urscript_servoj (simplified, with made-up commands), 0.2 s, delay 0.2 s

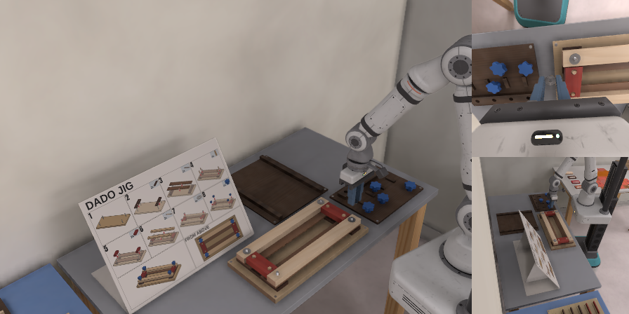R joints -21 12 134 -1 34 9, 395 124 936, 0 -1 -100, -20 98 -1, 22. Torso joints 492. Base. Camera -525 1032 1922, 73 -40 -55, -50 -87 -4
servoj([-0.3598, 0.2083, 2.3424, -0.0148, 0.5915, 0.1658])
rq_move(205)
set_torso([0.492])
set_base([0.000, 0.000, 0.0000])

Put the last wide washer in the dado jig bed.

servoj([-0.6309, 0.2404, 2.2795, -0.0002, 0.6221, 0.4242])
rq_move(254)
